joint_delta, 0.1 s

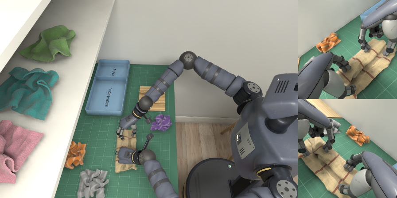R joints 103 35 -124 87 82 -22 44, 652 -117 815, 3 21 -98, 92 37 11, 41, tips 15 19 124, 24 74 125, 6 74 125, -10 41 66, -21 40 60. L joints 87 24 -100 87 53 -46 70, 640 -3 814, 5 -22 -97, -97 24 -11, 40, tips 15 -19 124, 24 -74 125, 6 -75 125, -10 -40 66, -22 -39 60. Torso joints 568. Base. Camera 513 447 1840, 3 -63 -78, -100 -4 0

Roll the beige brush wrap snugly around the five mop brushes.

R502504499510487499514499t500500500i500499500l499500499 L499501501508494495507501t500500500i500499500r500500500l500500500 B500500500
